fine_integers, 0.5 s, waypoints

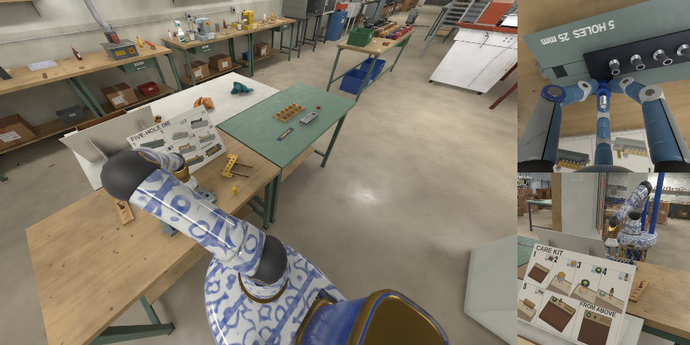R 540 -25 45, 6 -2 -100, 68 73 2, 14, tips 0 -16 146, 14 8 146, -12 6 146. Base. Camera -7 94 761, 44 -48 -76, -74 -68 0
53977,-2531,4473,11299,28690,45,1425,0,-1635,14607,1361,769,14573,-1185,625,14557,0,0,0

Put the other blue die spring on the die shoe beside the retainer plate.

53971,-2533,4495,11299,28687,43,2105,0,-1936,14631,1645,915,14614,-1428,799,14581,-2,6,1
